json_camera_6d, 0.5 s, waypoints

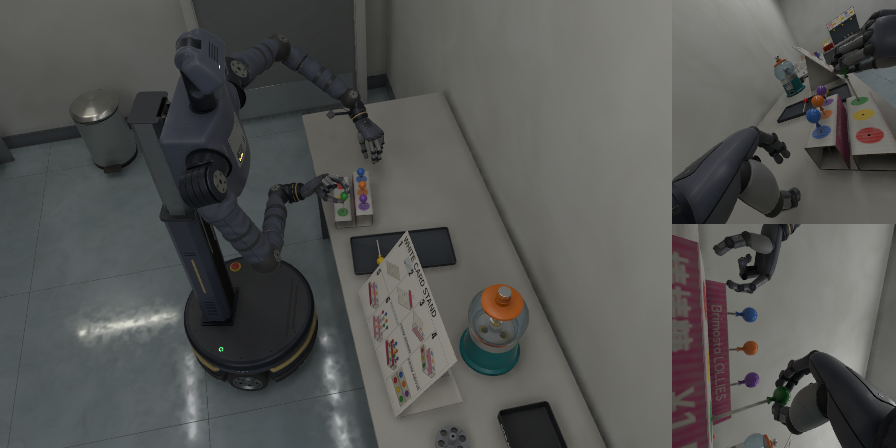R 24 -92 2089, 83 50 -23, 46 -87 -20, 20, tips 14 31 124, 24 65 125, 6 66 125, -10 43 56, -22 41 51. L 123 -238 2271, 15 87 46, -52 -33 79, 42, tips 15 -18 124, 23 -76 125, 7 -75 125, -10 -40 66, -21 -39 59. Base. Camera 2453, -6 -63 -78
{"right": {"position": [0.024, -0.092, 2.089], "rotation": [0.301, -0.057, 0.952, 0.461, -0.865, -0.197], "gripper": 0.020, "thumb": [0.014, 0.031, 0.124], "index": [0.024, 0.065, 0.125], "middle": [0.006, 0.066, 0.125], "ring": [-0.010, 0.043, 0.056], "little": [-0.022, 0.041, 0.051]}, "left": {"position": [0.123, -0.238, 2.271], "rotation": [-0.838, 0.361, -0.409, -0.524, -0.327, 0.786], "gripper": 0.042, "thumb": [0.015, -0.018, 0.124], "index": [0.023, -0.076, 0.125], "middle": [0.007, -0.075, 0.125], "ring": [-0.010, -0.040, 0.066], "little": [-0.021, -0.039, 0.059]}, "base": [0.000, 0.000, 0.000]}

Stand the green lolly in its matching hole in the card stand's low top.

{"right": {"position": [0.017, -0.097, 2.092], "rotation": [0.343, -0.018, 0.939, 0.424, -0.889, -0.172], "gripper": 0.005, "thumb": [0.016, 0.048, 0.118], "index": [0.022, 0.056, 0.122], "middle": [0.005, 0.057, 0.121], "ring": [-0.010, 0.043, 0.056], "little": [-0.021, 0.041, 0.052]}, "left": {"position": [0.123, -0.238, 2.271], "rotation": [-0.838, 0.361, -0.409, -0.524, -0.327, 0.787], "gripper": 0.042, "thumb": [0.015, -0.018, 0.124], "index": [0.023, -0.077, 0.125], "middle": [0.007, -0.075, 0.125], "ring": [-0.010, -0.040, 0.066], "little": [-0.021, -0.039, 0.059]}, "base": [0.000, 0.000, 0.000]}
